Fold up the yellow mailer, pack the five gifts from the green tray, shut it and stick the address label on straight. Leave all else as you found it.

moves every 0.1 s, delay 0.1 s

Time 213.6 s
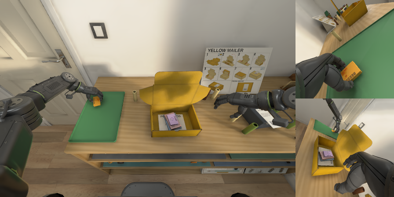C549 R583597312489599509424486564055t512506604i517573605m504573605r490574602l477575591e632552225 L420636362499600500404499474035t513484604i517436605m503436605r490437602l477439592e403568288 E500549

L511449480
L524460468500501499500
L536475459
L543486454t499487498i500507499m500503499
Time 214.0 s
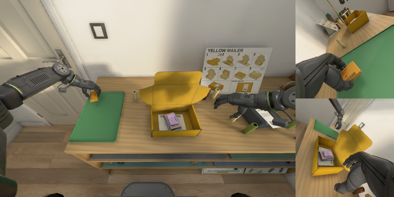C549 R583597312489599509424486564055t512506604i517573605m504573605r490574602l477575591e632552225 L423621357499600500403499474035t513484604i517436605m503436605r490437602l477439592e394559282 E500549

L547492453499501499500
L548494452e486491481
L548495452499502499500e489491484
L548495452e493491490
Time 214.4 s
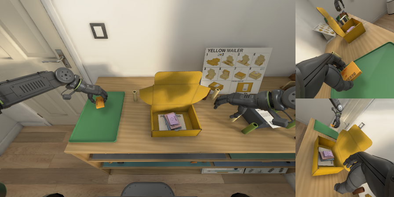C549 R583597312489599509424486564055t512506604i517573605m504573605r490574602l477575591e632552225 L441617339499600500403499475036t513485604i517436605m503436605r490437602l477439592e385554271 E500549

L549495454
L552495459499501499500
L557496468
L561498481500502499500
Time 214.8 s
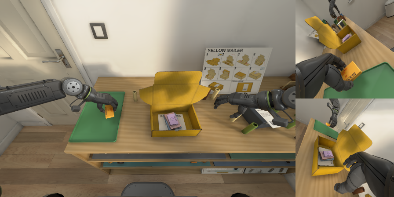C549 R583597312489599509424486564055t512506604i517573605m504573605r490574602l477575591e632552225 L459616323499600500403499476036t513485604i517436605m503436605r490437602l477439592e385552272 E500549

L565499492500502499500e532495541
L566500498e538495544
L567499500500501499500e543495544
L566499501500501499500e549496542
